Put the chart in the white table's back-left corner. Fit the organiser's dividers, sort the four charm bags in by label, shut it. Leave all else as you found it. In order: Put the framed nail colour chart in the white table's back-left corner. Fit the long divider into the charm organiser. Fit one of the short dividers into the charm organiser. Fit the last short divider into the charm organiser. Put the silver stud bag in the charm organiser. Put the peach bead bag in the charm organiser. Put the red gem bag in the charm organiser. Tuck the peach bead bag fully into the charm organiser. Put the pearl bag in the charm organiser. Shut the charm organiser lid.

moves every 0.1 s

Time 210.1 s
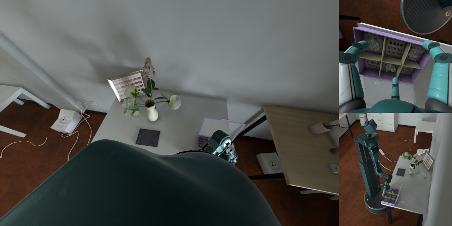C558 R574680286500600500410500545130t500428653i564537653m436537653e515647250 E538558

Rt500505500i491495500m510494500
Rt500504500i490495500m510494500
Rt500504500i491495500m510494500
Rt500506500i490495500m510494500
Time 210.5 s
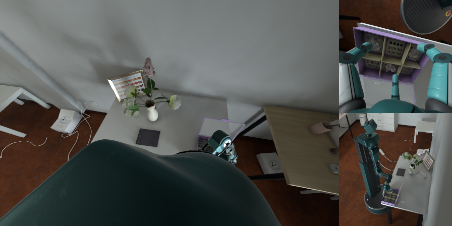C558 R574680286500600500410500545109t500434653i553531653m448530653e515647250 E538558

Rt500507500i490494500m510494500
Rt500508500i490494500m510494500
Rt500508500i490494500m510494500
Rt500509500i490494500m510494500
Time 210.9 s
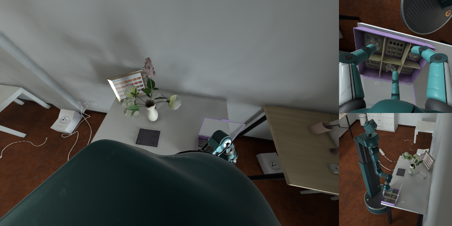C558 R574680286500600500410500545085t500443653i542524653m459523653e515647250 E538558

Rt500509500i489494500m510494500
Rt500509500i489494500m511494500
Rt500512500i489494500m511494500
Rt500512500i489494500m511494500
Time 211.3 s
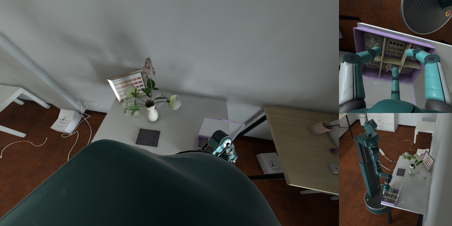C558 R574680286500600500410500545058t500455653i529517653m472516653e515647250 E538558

Rt500513500i489494500m510494500
Rt500513500i495497500m505497500
Rt500513500i495497500m504498500
Rt500503499i496498499m504498499
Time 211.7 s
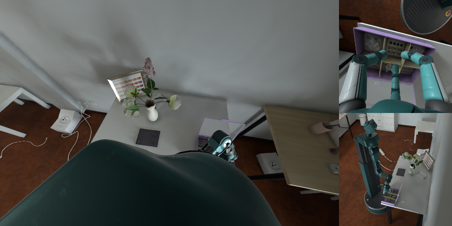C558 R574680286500600500410500545033t500472653i520512653m480511653e515647250 E538558

Rt500509496i485491493m514492493
Rt500505500i499500500m501500500
Rt500509497i492496496m507496496
Rt500514495i487492492m513492492
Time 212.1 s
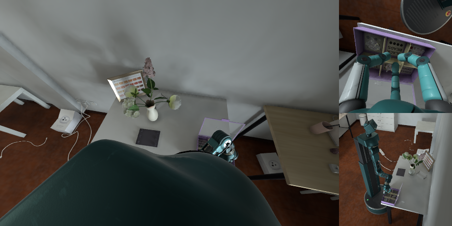C558 R574680286500600500410500545017t500480651i513508651m487508650e515647250 E538558

Rt500499501i505503502m495503502
hold
hold
R492501509500497500500
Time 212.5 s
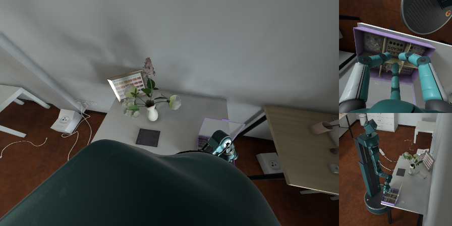C558 R574680286500600500410500545022t500479652i516510652m483510652e515647250 E538558

R483502518500494500500
R476503525500492500500
R474503529500492500500
R473503531500491500500
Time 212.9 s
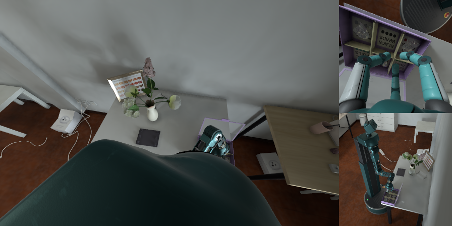C558 R565681295500600500406500535025t500479652i518510652m482510652e514647251 E538558

R472503532500491500500
R472504531500491501500
R473503530501491501500
R477503526501493501500
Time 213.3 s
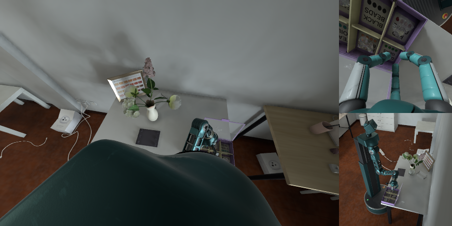C558 R554683308501600499403501523025t500479652i518510652m482510652e513647254 E538558

R482502520500494501500
R490501511
hold
R500500500501500500500
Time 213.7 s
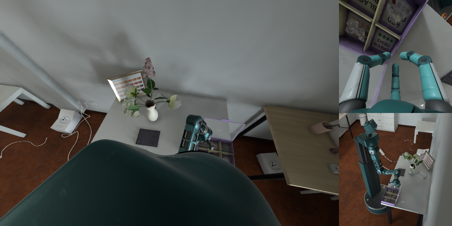C558 R549683313500600499402500517025t500479652i518510652m482510652e513646257 E538558

hold
R500501500
R500509500
R500516500
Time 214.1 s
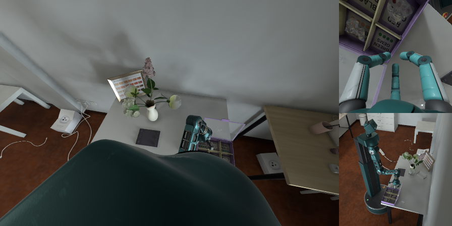C558 R549685314500600500402500517025t500479652i518510652m482510652e513647256 E538558

R500519500
R501519500
R501517500
R500514500
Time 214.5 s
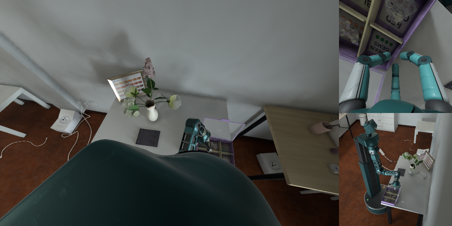C558 R549692314500600500402500517025t500479652i518510652m482510652e512647255 E538558

R499508500
hold
R500500500
hold
Rt500502500i498499500m502499500
R500500500500500501500t500505500i496497500m504498500
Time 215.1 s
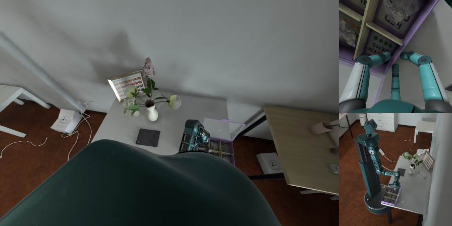C558 R549695314500600500402500517025t500479652i518510653m482510652e512647254 E538558

hold
Rt500505500i495497500m504498500
Rt500505500i495497500m504498500
Rt500505500i495497500m504498500
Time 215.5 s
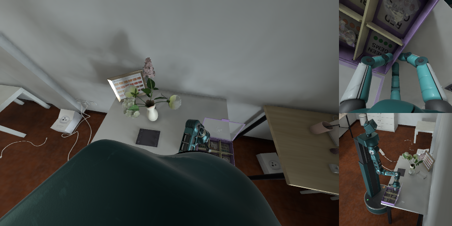C558 R549695314499600500402499517013t500485652i513507653m486508652e512647254 E538558

Rt500505500i495497500m504498500
Rt500499500i495497500m504497500
R500500500t500499500i495497500m504497500
Ri495497499m505497500
